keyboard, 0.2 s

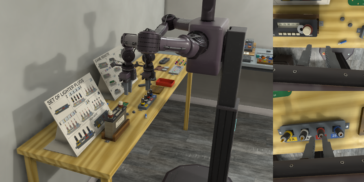R 80 761 1813, 0 100 0, 38 0 93, 16. L -42 653 1503, 0 100 0, 44 0 90, 32. Base. Camera 1661, 0 40 92, 100 -1 0

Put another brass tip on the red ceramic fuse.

R> d17 f6 w47 L> w1
